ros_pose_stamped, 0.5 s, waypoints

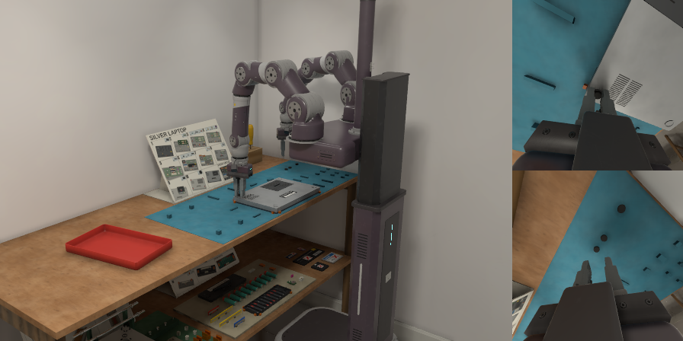R 490 -337 85, -1 0 -100, -72 -70 0, 28. L 398 139 38, 1 0 -100, -97 -25 -1, 14. Base. Camera -928 1764 785, 58 -76 -30, -80 -61 0
right_pose: {position: {x: 0.4904, y: -0.3367, z: 0.0847}, orientation: {x: -0.921, y: 0.390, z: 0.004, w: 0.001}}
right_gripper: {position: 0.0276}
left_pose: {position: {x: 0.3977, y: 0.1388, z: 0.0384}, orientation: {x: -0.790, y: 0.614, z: -0.003, w: 0.003}}
left_gripper: {position: 0.0141}
base: {forward: 0.0000, left: 0.0000, turn_left: 0.000}

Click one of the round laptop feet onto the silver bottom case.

right_pose: {position: {x: 0.4901, y: -0.3370, z: 0.0848}, orientation: {x: -0.921, y: 0.390, z: 0.004, w: 0.000}}
left_pose: {position: {x: 0.3979, y: 0.1390, z: 0.0288}, orientation: {x: -0.790, y: 0.613, z: -0.003, w: 0.003}}
left_gripper: {position: 0.0000}
base: {forward: 0.0000, left: -0.0001, turn_left: 0.000}
